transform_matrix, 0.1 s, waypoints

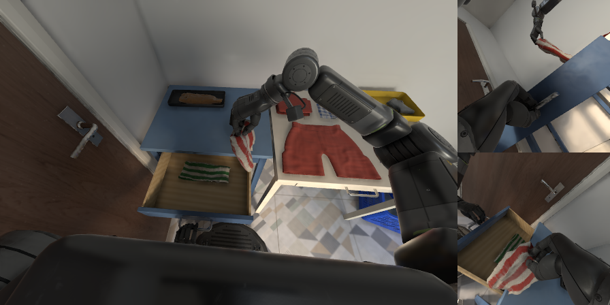R 404 -12 1003, 5 0 -100, -4 100 0, 0, tips 21 44 122, 24 59 127, 3 55 125, -13 49 122, -27 51 110. L 152 151 690, 89 1 -45, -45 2 -89, 0, tips 15 -41 124, 20 -50 126, 3 -45 122, -13 -49 122, -28 -53 109. Base. Head 5 55. Camera 80 6 1374, 54 5 -84, 9 -100 0
right matrix: -0.998 -0.043 0.052 0.404 -0.043 0.999 0.002 -0.012 -0.052 -0.001 -0.999 1.003; gripper: 0.000; thumb: 0.021 0.044 0.122; index: 0.024 0.059 0.127; middle: 0.003 0.055 0.125; ring: -0.013 0.049 0.122; little: -0.027 0.051 0.110
left matrix: 0.005 -0.453 0.892 0.152 -1.000 0.017 0.015 0.151 -0.022 -0.892 -0.452 0.690; gripper: 0.000; thumb: 0.015 -0.041 0.124; index: 0.020 -0.050 0.126; middle: 0.003 -0.045 0.122; ring: -0.013 -0.049 0.122; little: -0.028 -0.053 0.109
base: 0.000 0.000 0.000
head: 0.087 0.958

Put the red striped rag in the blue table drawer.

right matrix: -0.998 -0.030 0.054 0.375 -0.030 1.000 -0.002 -0.004 -0.054 -0.004 -0.999 0.990; thumb: 0.020 0.072 0.107; index: 0.019 0.036 0.116; middle: 0.004 0.045 0.120; ring: -0.013 0.050 0.122; little: -0.027 0.052 0.110
left matrix: 0.007 -0.451 0.893 0.150 -1.000 0.006 0.011 0.151 -0.010 -0.893 -0.451 0.690; gripper: 0.001; thumb: 0.019 -0.072 0.108; index: 0.019 -0.029 0.115; middle: 0.005 -0.036 0.117; ring: -0.013 -0.047 0.121; little: -0.027 -0.049 0.107
head: 0.086 0.953
